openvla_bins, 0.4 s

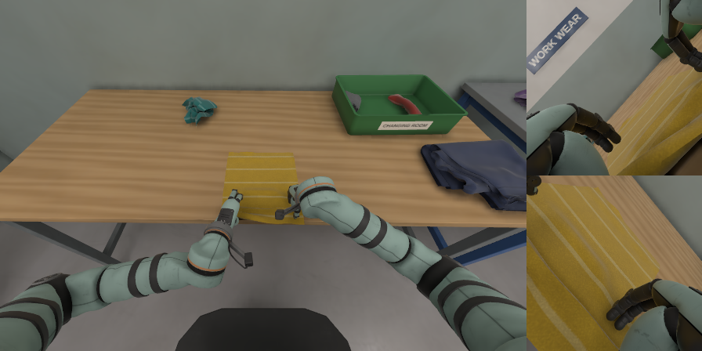R 91 97 594, 1 69 73, -9 -72 68, 40, tips 13 13 104, 18 66 105, 3 66 105. L -73 95 572, 7 10 99, -12 99 -9, 47, tips 13 -10 105, 17 -69 105, 3 -69 105. Base. Head 0 43. Camera 541, 0 -62 -78

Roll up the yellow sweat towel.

128 128 128 128 128 128 128 128 128 128 128 128 128 128 129 128 128 132 129 128 128 128 97 128 126 128 128 132 128 128 132 128 128 128 128 128 128
